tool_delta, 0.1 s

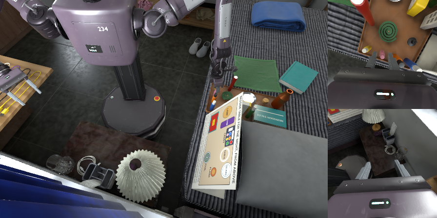R -600 618 437, 56 71 -43, -60 0 -80, 70. L 313 834 645, 23 97 -1, -5 0 -100, 33. Base. Camera 973, -1 86 51, 100 1 0

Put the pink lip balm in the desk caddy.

R500500500 L500500500500500500474 B500500500
